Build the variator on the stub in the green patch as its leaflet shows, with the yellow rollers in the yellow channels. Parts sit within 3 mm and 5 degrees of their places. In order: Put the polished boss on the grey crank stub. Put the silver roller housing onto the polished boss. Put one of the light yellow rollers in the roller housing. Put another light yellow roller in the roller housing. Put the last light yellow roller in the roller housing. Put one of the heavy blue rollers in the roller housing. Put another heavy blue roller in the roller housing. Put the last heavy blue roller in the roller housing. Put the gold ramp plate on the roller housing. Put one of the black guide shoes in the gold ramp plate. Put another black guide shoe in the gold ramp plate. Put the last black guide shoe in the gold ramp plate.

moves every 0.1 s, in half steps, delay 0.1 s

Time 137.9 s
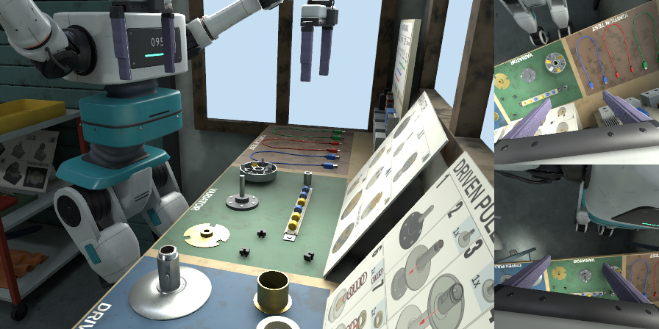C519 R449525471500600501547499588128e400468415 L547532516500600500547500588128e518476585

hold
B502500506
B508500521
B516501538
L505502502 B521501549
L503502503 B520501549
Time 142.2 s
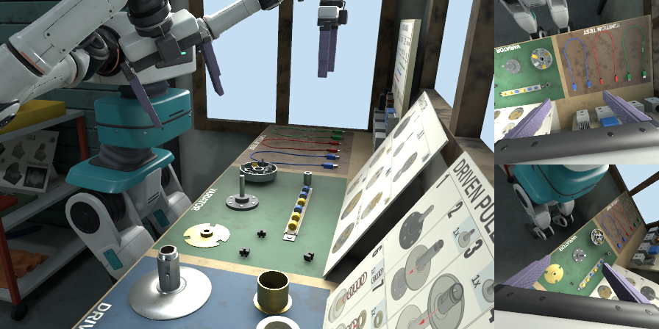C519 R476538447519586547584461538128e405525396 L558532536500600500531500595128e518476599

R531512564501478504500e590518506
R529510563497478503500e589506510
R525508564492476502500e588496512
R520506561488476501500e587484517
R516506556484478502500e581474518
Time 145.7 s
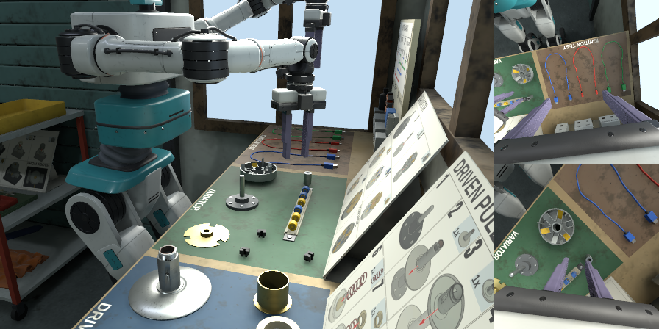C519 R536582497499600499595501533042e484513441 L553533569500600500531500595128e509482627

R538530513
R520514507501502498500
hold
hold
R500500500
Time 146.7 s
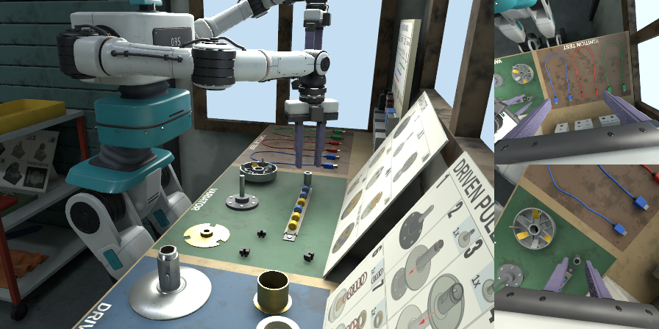C519 R543589499500600500598500519042e487517449 L553533568500600500531500595128e509482627

R502522499500522500500
R502530499500516500500
R500534500
R500532500
R500520500
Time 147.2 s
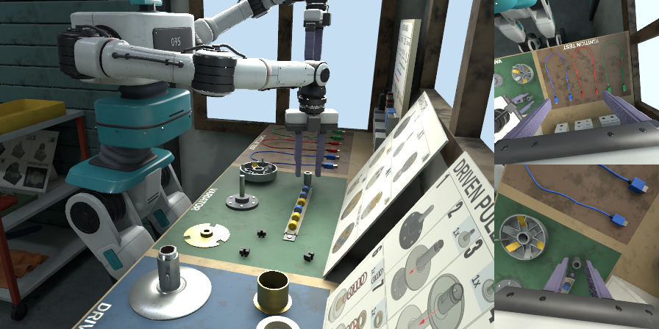C519 R544596499500600500600500504042e487521450 L553533568500600500531500595128e509482627

hold
R500500500
hold
R500500500500502500460
R500500500500502500460
R500500500500500500460
hold
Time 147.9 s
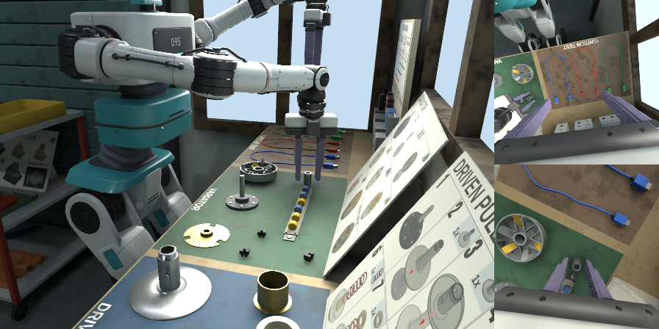C519 R544597499500600500600500503042e487522450 L553533568500600500531500595128e509482627

R500500500500500500479
hold
R498496501
R496480499500498500500
R490462492500496500500
R472450478500490500500
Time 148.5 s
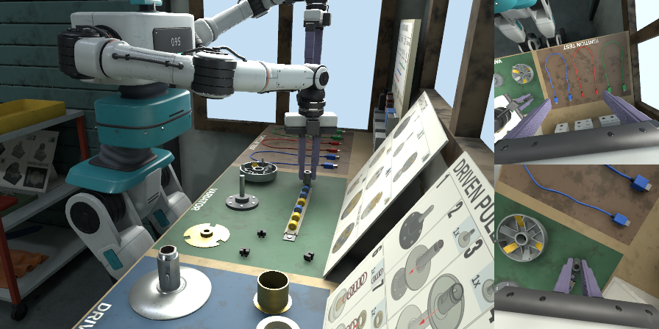C519 R543596499500600500600500504020e487521450 L553533568500600500531500595128e509482627

R451444463500482500500
R434446451500478500500
R424452445501474502500
R419460442499472504500
R419464442499472504500
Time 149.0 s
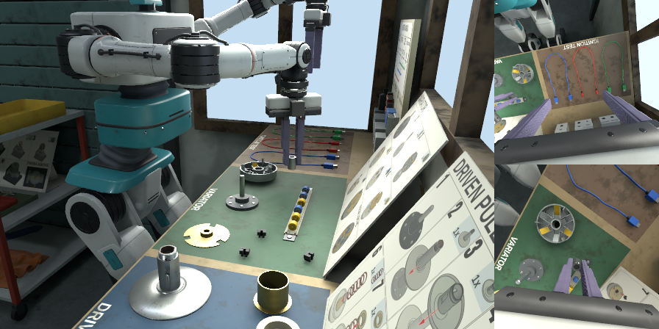C519 R529582489502600500598498520020e479514432 L553533568500600500531500595128e509482627

R419470441499472502500
R419474440501472502500
R421484442499474502500
R427496449499476502500
R447510464501482502500 L500500500
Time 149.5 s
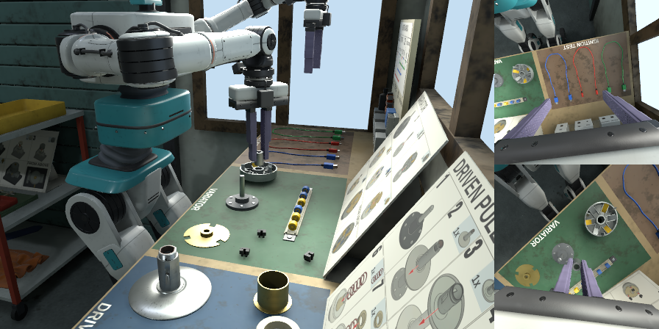C519 R508574473501600500590499545020e463511412 L553533568500600500531500595128e509482627

R470520479501490504500
R487516491499496502500
R498506499
hold
hold
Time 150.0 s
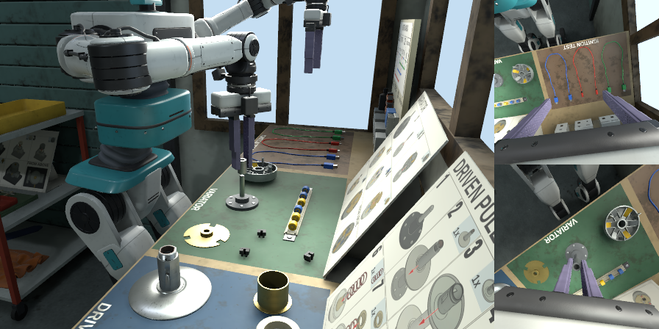C519 R500577468500600500585500553020e456512407 L553533568500600500531500595128e509482627

hold
R500500500
R498502501
R498506501
R500510500
R499512498
R499512498
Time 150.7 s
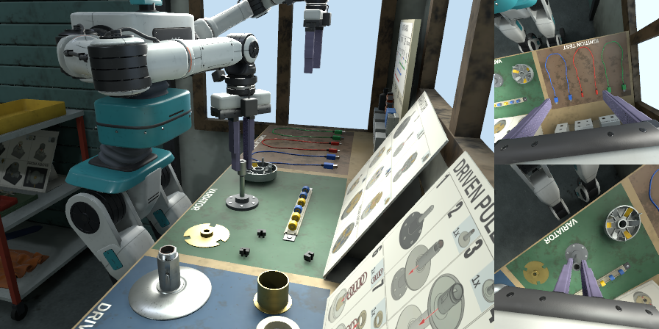C519 R500578468500600500585500552020e456513407 L553533568500600500531500595128e509482627

R500512500
R500512500
R500510500
R500510500
R500510500
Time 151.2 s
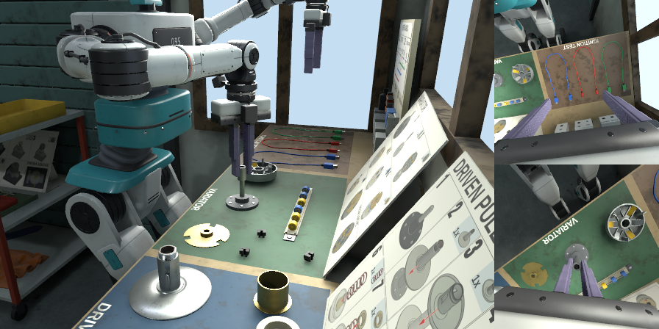C519 R500582467500600500585500552020e456515407 L553533568500600500531500595128e509482627

R500512500
R500512500
R500512500
R500510500
R500510500
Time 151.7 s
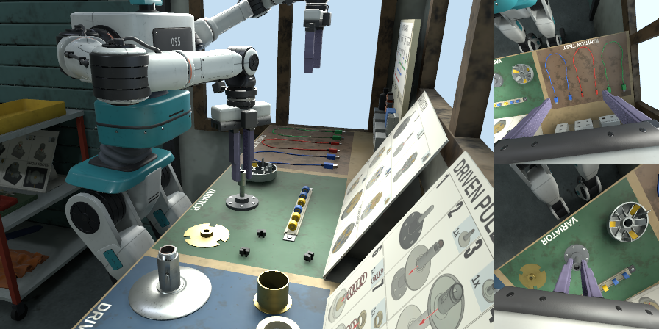C519 R500585467500600500585500552020e455516407 L553533568500600500531500595128e509482627

R500510500
R500512500
R500512500e500500500
R500512500e500498500
R500510500
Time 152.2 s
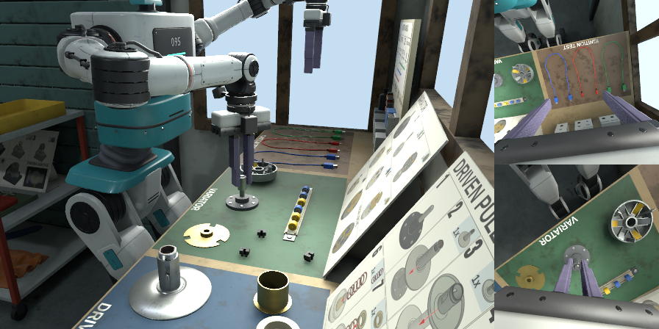C519 R500588467500600500585500552020e456517407 L553533568500600500531500595128e509482627

R500510500
R501510502
R501512502
R500512500
R500510500
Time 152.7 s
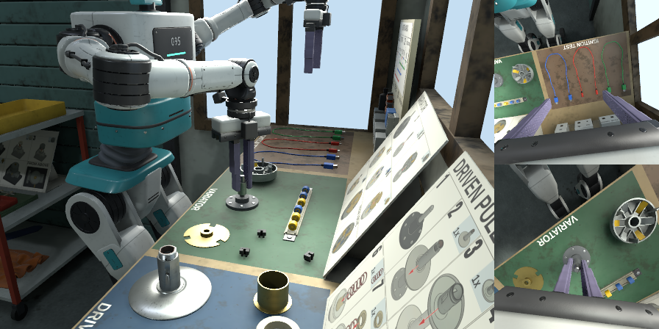C519 R500591468500600500585500552020e456518407 L553533568500600500531500595128e509482627

hold
hold
hold
R500500500501498502540
R500500500501498502540
R500500500500500500540
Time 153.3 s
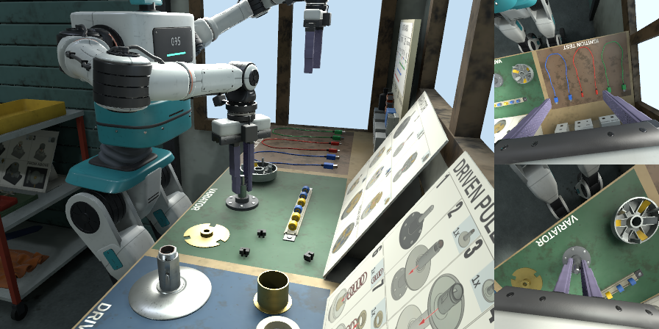C519 R500592468500600500585500553020e456519407 L553533568500600500531500595128e509482627

R500500500500500500540
R500500500500500500540
R500500500500500500540
R500500500500500500540
R500500500500500500540
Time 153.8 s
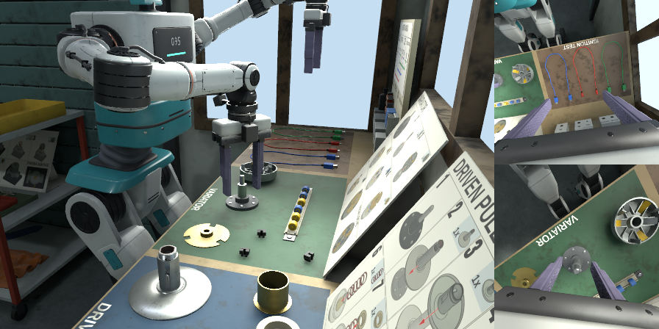C519 R500592468500600500585500553081e456519407 L553533568500600500531500595128e509482627

R500500500500500500528
hold
hold
hold
R501490502
R501474504500498500500
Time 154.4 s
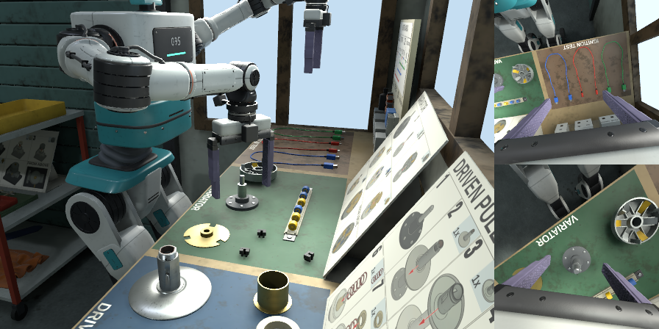C519 R500592468500600500585500553128e456519407 L553533568500600500531500595128e509482627

R505462519500490500500
R512462546500476500500
R518472570500466500500
R522482583500462500500
R523492587500462500500
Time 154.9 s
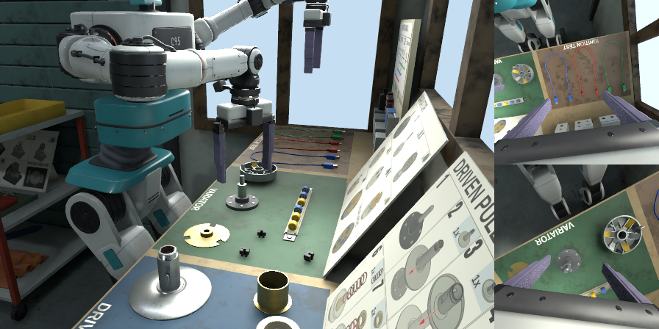C519 R503584477500600500575500566128e463516413 L553533568500600500531500595128e509482627

R524500591500464500500
R524504591502470499500
R523508587502476499500
R521510573501482498500
R515510556
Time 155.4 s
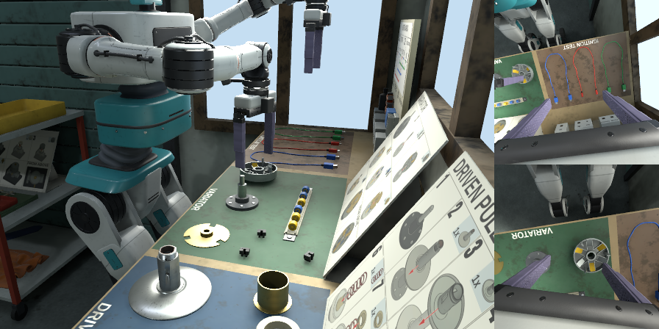C519 R509584501499600500552501585128e479516432 L553533568500600500531500595128e509482627

R509506533500496500500
R504502514
hold
hold
hold
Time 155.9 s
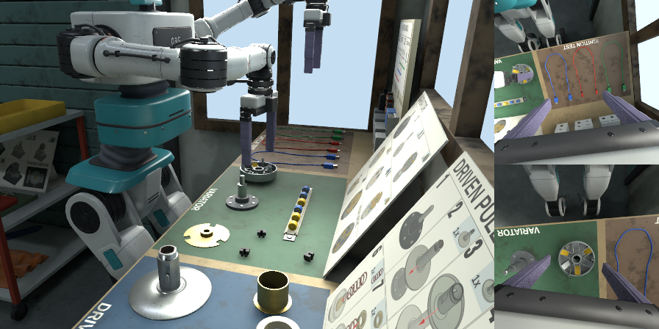C519 R511585509499600499548501588128e483517440 L553533568500600500531500595128e509482627

hold
R500514500
R500530500502502499500
R500538500
R500540500
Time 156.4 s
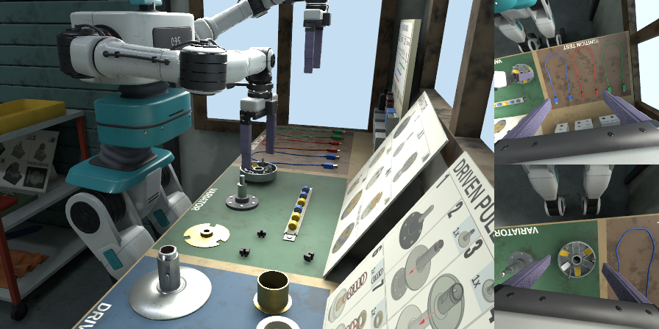C519 R511589509500600500548500588128e483519439 L553533568500600500531500595128e509482627

R500536500
R501530502
R500518500
hold
hold
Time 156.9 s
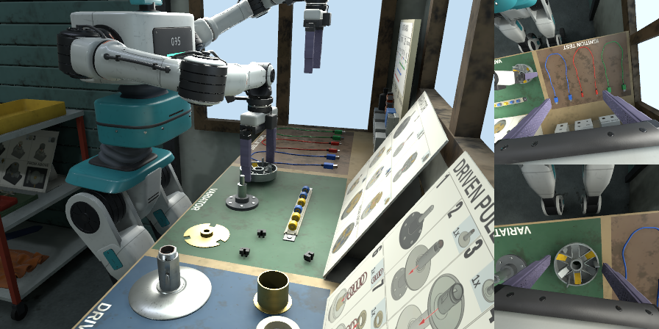C519 R511597509500600500548500588128e483523439 L553533568500600500531500595128e509482627

hold
R502500499500500500460
R502500499500500500460
R500500500500500500460
R498500501500500500460
R498500501500500500490
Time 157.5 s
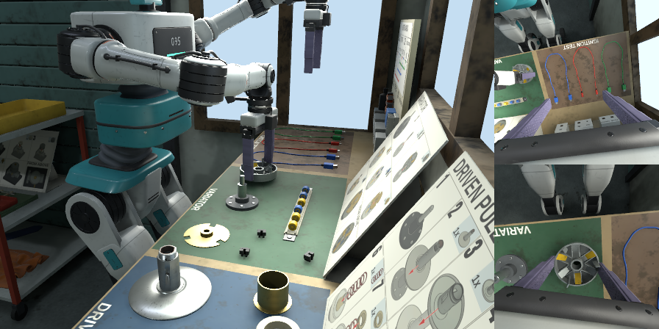C519 R511597509500600500548500587103e483523439 L553533568500600500531500595128e509482627

R500500500500500500490
R499490498500500500490
R499472496499502498500
R495452483498506499500
R490438461497514497500
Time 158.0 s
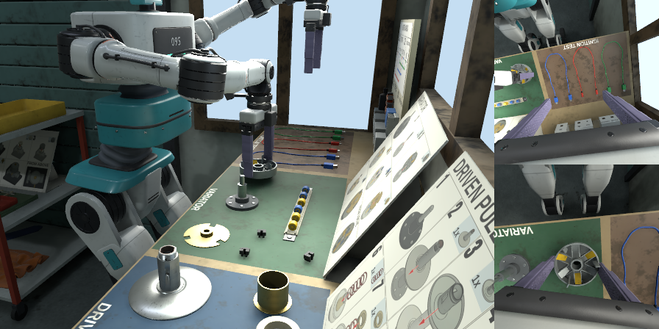C519 R510593508501600500549500587103e483522439 L553533568500600500531500595128e509482627

R484438440497522495500e474456449
R479444425497526495500 Le496496501
R477450419495528495500
R478454415493530496500
R477464411493532496500
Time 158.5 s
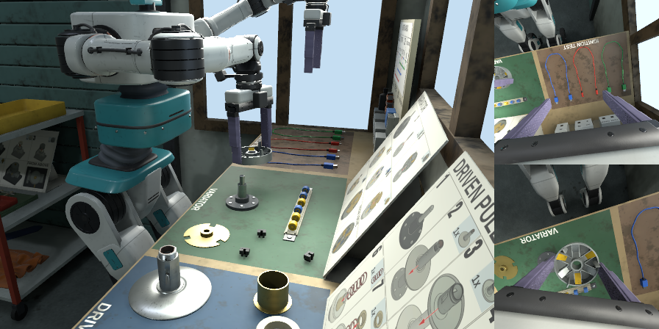C519 R506578490505600496567499574103e475511425 L552533568500600500531500595128e508481627

R474472408493534496500
R477492417493530496500
R481520435493522498500
R488538460496514499500
R495542483
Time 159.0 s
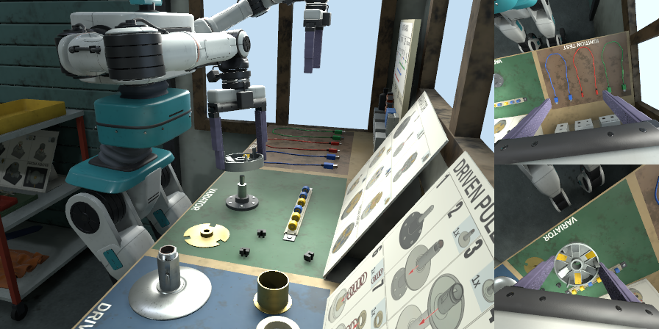C519 R500577469507599489584500554103e461509411 L552533568500600500531500595128e508481627

R499530496
hold
R501500502
hold
hold
R500500500
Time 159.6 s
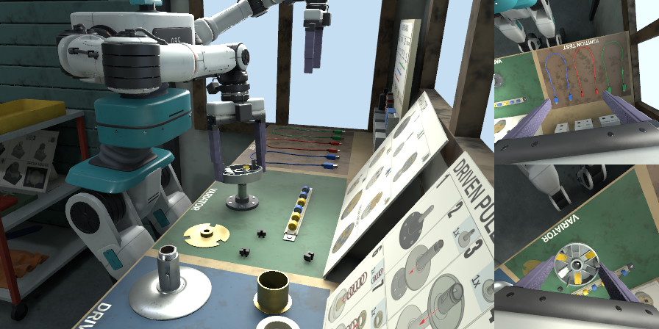C519 R500583468507599488585500553103e459513410 L553533568500600500531500595128e508481627

R502504499499502498500
R501506498
R499506498
R500504500
R501502502
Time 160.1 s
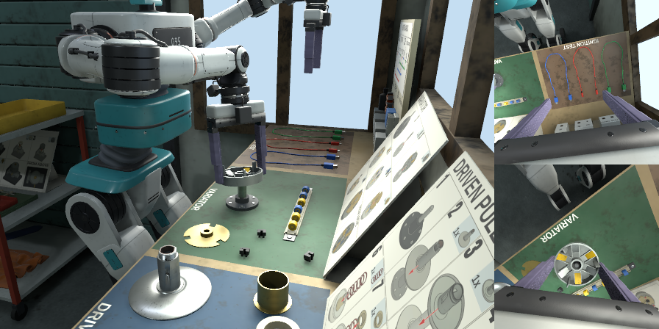C519 R500584468508599488585499552103e459513409 L553533568500600500531500595128e508481627

R502502501
R502500501
R502500501
hold
R502500499
R501500498
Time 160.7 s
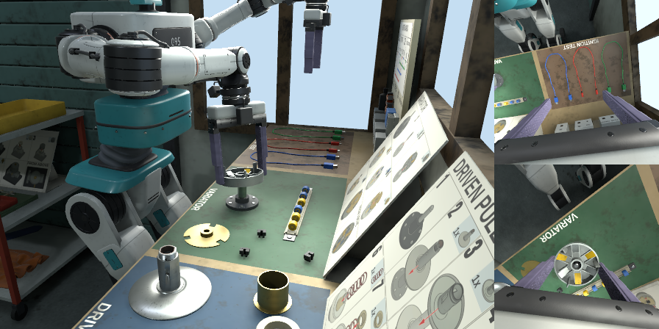C519 R500585468508599488585500552103e460514410 L552533568500600500531500595128e508481627

R501500498502500501500
R501500498
R501500498505500503500
R501502498510500506500
R501504498514500507500
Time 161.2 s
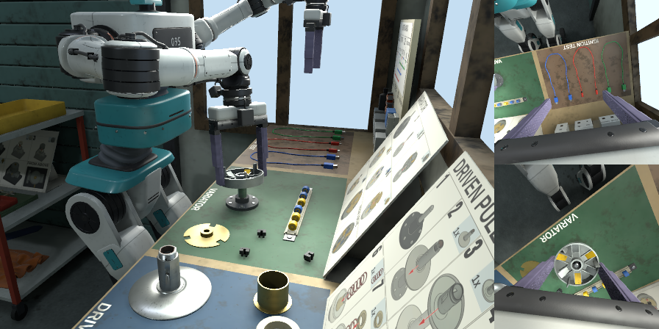C519 R500585467506599490585500553103e459514409 L553533568500600500531500595128e508481627

R502504499514500507500
R500506500510500506500
R500508500
R500508500
R498508501
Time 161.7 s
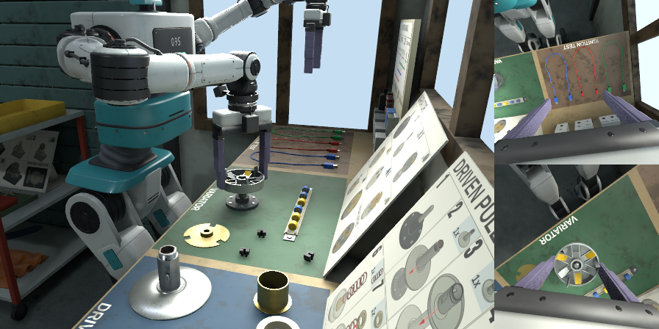C519 R501587467500600500585500552103e455516407 L553533568500600500531500595128e508481627

R498510501
R500510500
R500508500
R501508502
R501508502
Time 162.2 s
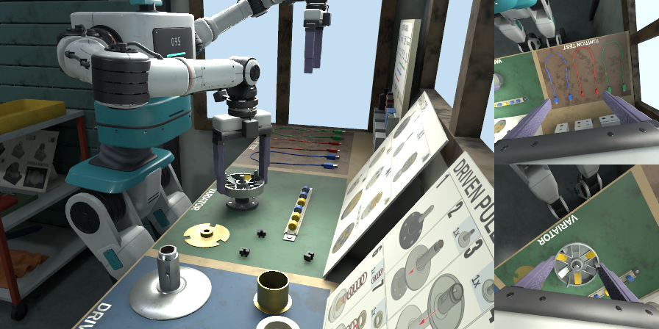C519 R501590467500600500585500552103e455518407 L553533568500600500531500595128e508481627

R500508500
R500506500
hold
hold
R500500500500500500512
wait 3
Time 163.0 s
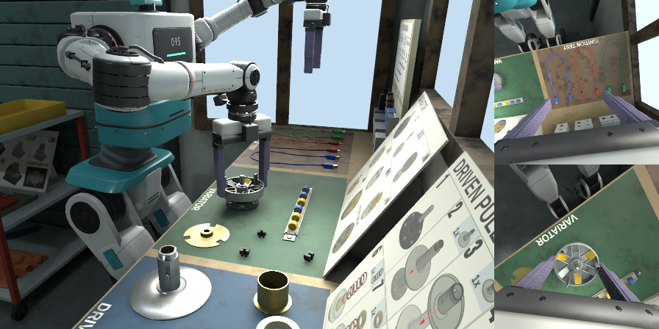C519 R501592467500600500585500553103e456519407 L553533568500600500531500595128e508481627

hold
hold
R500496500
R500480500
R500460500
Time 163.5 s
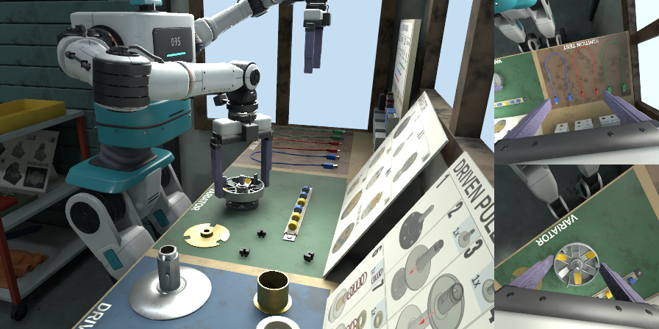C519 R501592467500600500585500552115e456519407 L553533568500600500531500595128e508481627

R500446500
R498446501
R500466500
R499488498
hold
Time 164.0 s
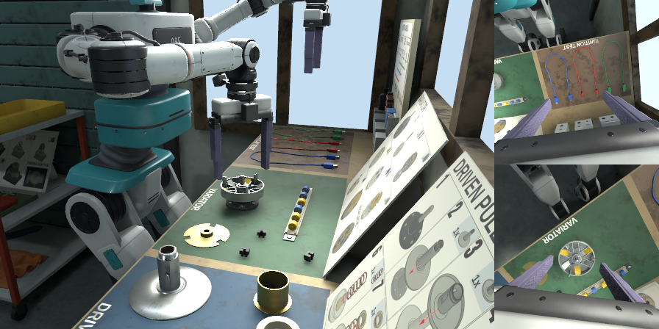C519 R500580467500600500585500553115e455514407 L552533568500600500531500595128e508481627

hold
R510496489500498500460
R523490476500496500460
R534488462500486500460
R541490452500476500500
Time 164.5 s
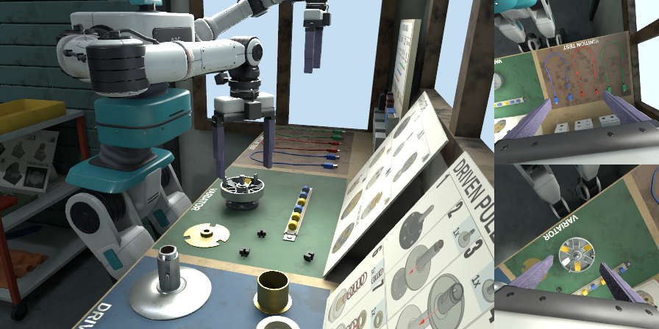C519 R503579465500600500584500554115e455513407 L553533568500600500531500595128e508481627

R544494447500464500460e495490497
R546498447498456501460
R547506449498452499460
R545514451499450498460
R545522449499452498460
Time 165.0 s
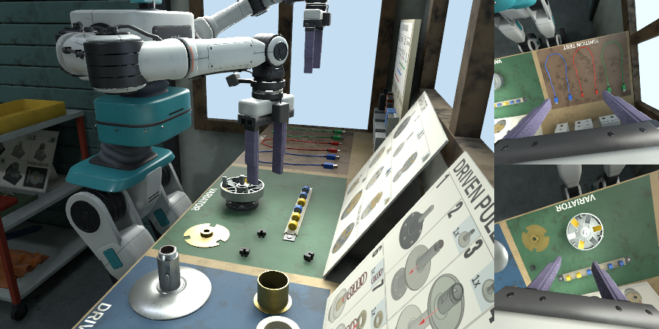C519 R515578451500600500561500579072e455512406 L552533568500600500531500595128e508481627

R545528449500456500474
R543534452500466500500
R540534455498476499500
R530530465498486499500
R521522476499494498500
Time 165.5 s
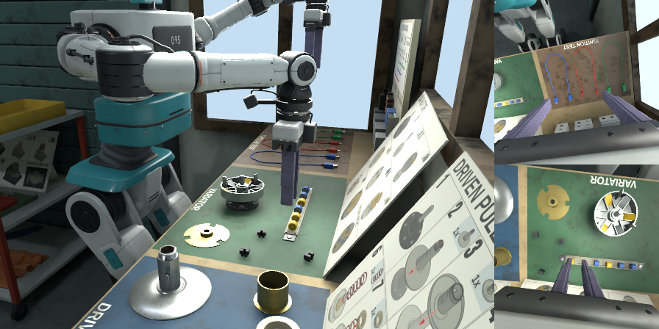C519 R527586438499600500529500596024e458516409 L553533568500600500531500595128e508481627

R511512487
R503504495
hold
R500500500
R500502500
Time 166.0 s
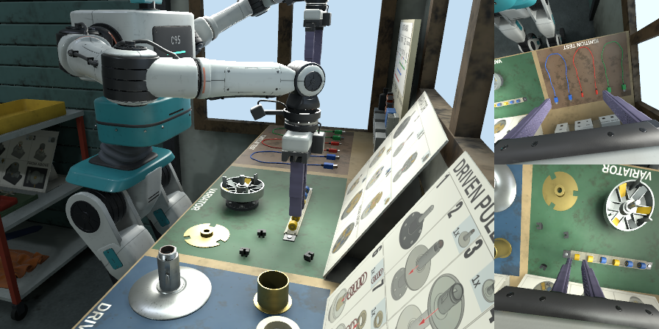C519 R529589435500600500527500596024e459517409 L553533568500600500531500595128e508481627

R502514499
R504526499
R504532499
R502530499
R500518500
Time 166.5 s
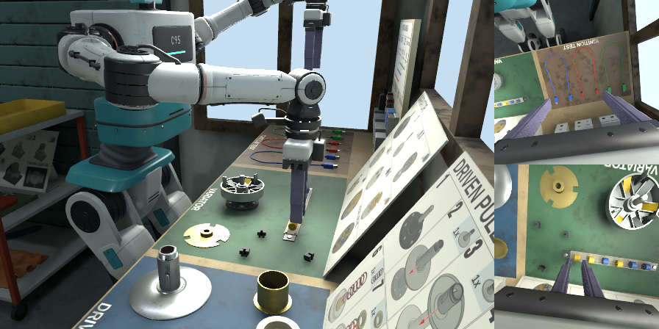C519 R530594434500600500527500596024e459519410 L553533568500600500531500595128e508481627

hold
hold
R500500500500500500475
hold
hold
hold
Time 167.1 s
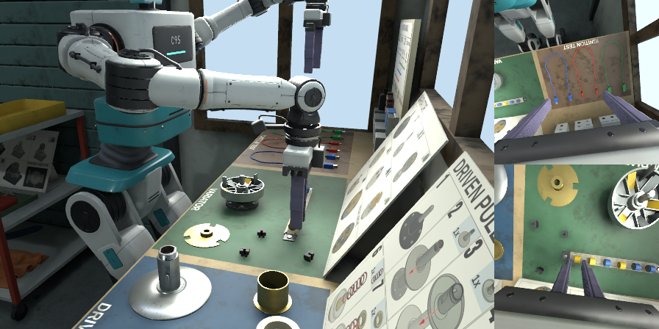C519 R530596434500600500527500596017e459520410 L553533568500600500531500595128e508481627

R500496500
R499480502
R493460506499498498500
R476448521501490496500
R458444538502482493500
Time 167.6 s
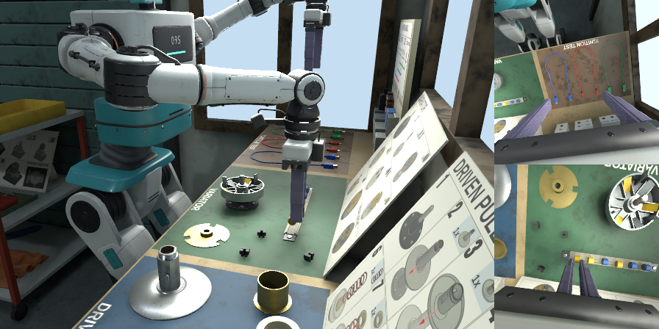C519 R530592435501600500526500596013e459518409 L553533568500600500531500595128e508481627

R441448552504476493500
R433456561504472493500
R430464564506470492500
R428472566508468492500
R425482569508468492500
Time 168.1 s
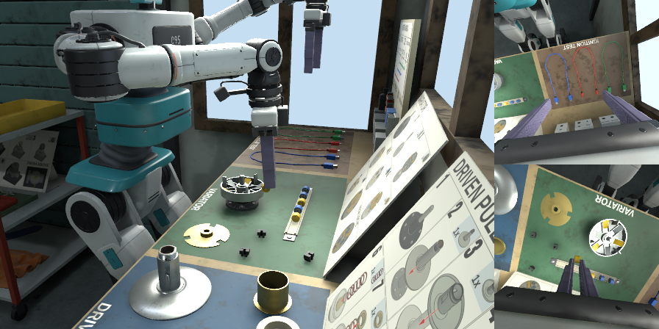C519 R514579449509600504504496600013e447514402 L553533568500600500531500595128e508481627

R425494569508468492500
R435514560509472494500e468506488
R450536548507478496500e477510491
R472544528503486497500
R490542509
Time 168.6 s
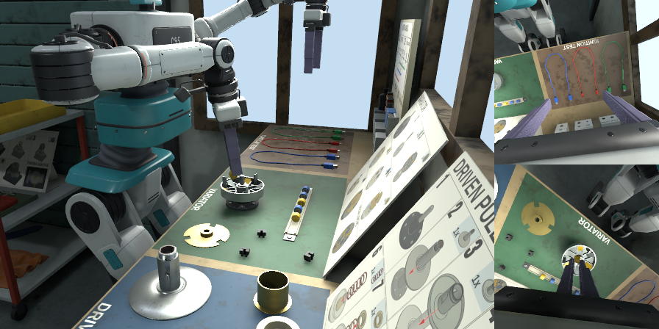C519 R496580465515598513477490597013e438515398 L552533568500600500531500595128e508481627

R498526501
hold
hold
R500500500
hold
R500502500501502502500
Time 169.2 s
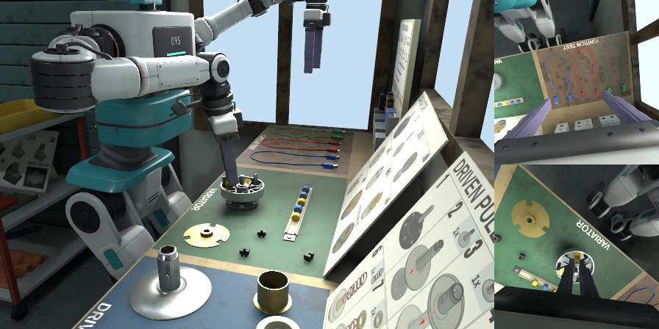C519 R495585466515598514475490596013e437517398 L553533568500600500531500595128e508481627

R500506500
R500506500
R502504499
R501502498
R499502498
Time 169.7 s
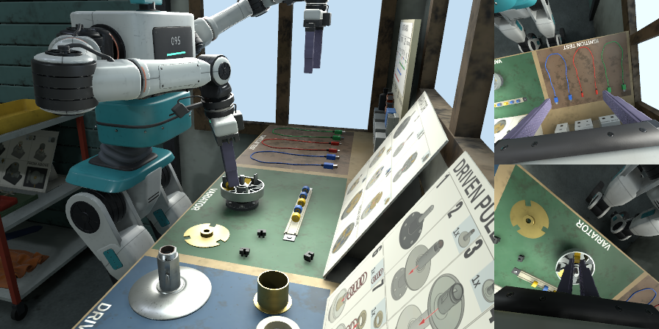C519 R495587466514598514476490596013e438518398 L553533568500600500531500595128e508481627

R499504498
R500506500
hold
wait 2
R500500500500500500510
R500500500500500500504
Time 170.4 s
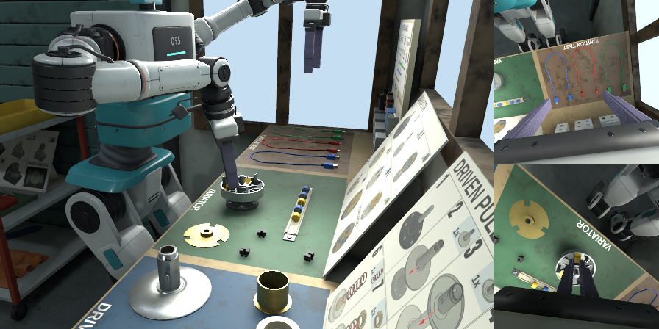C519 R495587466514598514476490596013e437518398 L553533568500600500531500595128e508481627

R500492500
R500476500
R507458496500504500500
R518448489499512502500
R531456477498520507500
